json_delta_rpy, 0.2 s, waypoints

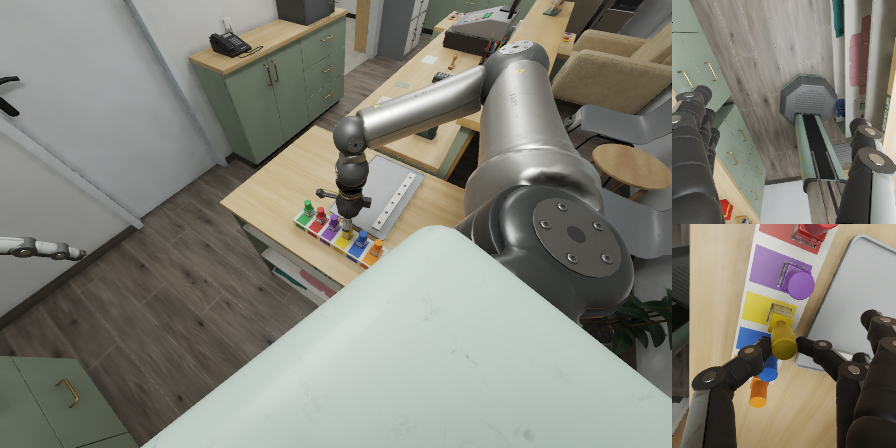R 394 -317 990, 4 -6 -100, 65 -76 7, 18, tips 0 -19 144, 23 77 145, 0 17 146, -23 78 145. L 491 269 1254, 0 0 -100, 0 -100 0, 126, tips 0 76 145, 23 -74 147, 0 -74 147, -23 -74 147. Base. Head -38 57. Camera 110 -43 1580, 43 -34 -84, -62 -79 0

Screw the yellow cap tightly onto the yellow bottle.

{"right": {"position": {"x": 0.0, "y": 0.0, "z": -16.0}, "rotation": {"roll": 0.0, "pitch": 0.2, "yaw": 2.9}, "grip": 0.03, "thumb": {"thumb_x": 0.0, "thumb_y": 15.8, "thumb_z": -6.3}, "index": {"index_x": 0.0, "index_y": -0.1, "index_z": 0.0}, "middle": {"middle_x": 0.0, "middle_y": -24.1, "middle_z": -11.0}, "ring": {"ring_x": 0.0, "ring_y": -0.1, "ring_z": 0.1}}, "left": {"position": {"x": 0.0, "y": -0.1, "z": 0.6}, "rotation": {"roll": 0.0, "pitch": -0.1, "yaw": 0.0}}, "base": {"forward": 0.6, "left": 0.2, "turn_left": 0.0}}
